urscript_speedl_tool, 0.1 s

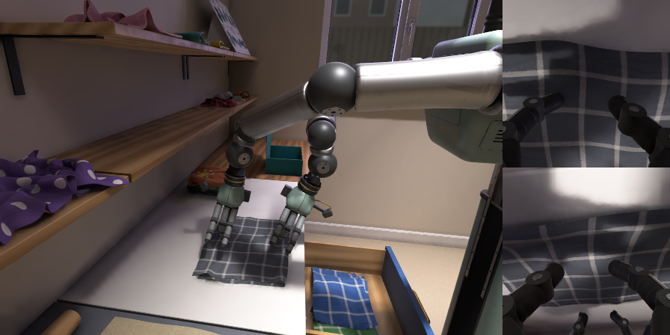R 102 453 769, -40 91 7, -18 0 -98, 41, tips 0 -30 145, 23 102 129, 0 28 146, -23 98 133. L -68 456 788, -18 98 3, 19 0 98, 40, tips 0 30 145, 23 -101 130, 0 -28 146, -23 -100 132. Base. Camera 1268, 1 32 95, 100 -2 0

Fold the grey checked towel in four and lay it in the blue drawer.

speedl(in_tool([0.005, 0.001, 0.002, 0.00, 0.00, 0.00]), a=5) # right
rq_move(171) # right
set_thumb([0.000, 0.000, 0.000]) # right
set_index([0.000, 0.000, 0.000]) # right
set_middle([0.000, 0.000, 0.000]) # right
set_ring([0.000, 0.000, 0.000]) # right
speedl(in_tool([0.002, 0.003, 0.007, 0.00, 0.00, 0.00]), a=5) # left
rq_move(174) # left
set_thumb([0.000, 0.000, 0.000]) # left
set_index([0.000, 0.000, 0.000]) # left
set_middle([0.000, 0.000, 0.000]) # left
set_ring([0.000, 0.000, 0.000]) # left
set_base([0.000, 0.000, 0.00])
